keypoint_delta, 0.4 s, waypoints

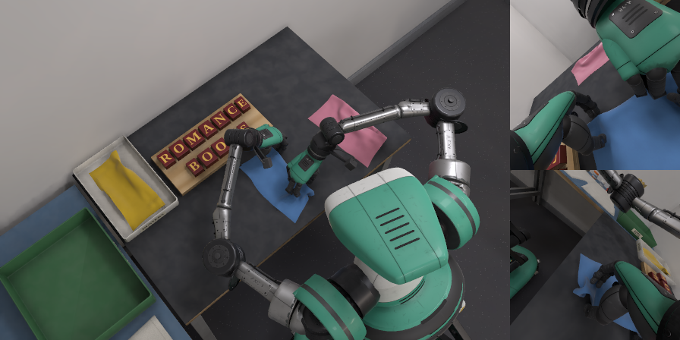R 91 1496 669, -1 100 -1, -78 -1 -63, 40, tips 15 20 124, 24 74 125, 6 74 125, -10 41 66, -21 39 60. L 1 1496 783, 1 100 0, -78 1 -62, 40, tips 15 -19 124, 24 -74 125, 7 -75 125, -10 -40 66, -21 -39 59. Base. Camera 1520, -3 90 44, 100 4 0

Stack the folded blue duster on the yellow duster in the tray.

R501500501502501501495500496t500500500i500500500m500501500r500500500l500500500 L501503501496500497503500502t500500500i500500500m500500500l499500500 B500500500
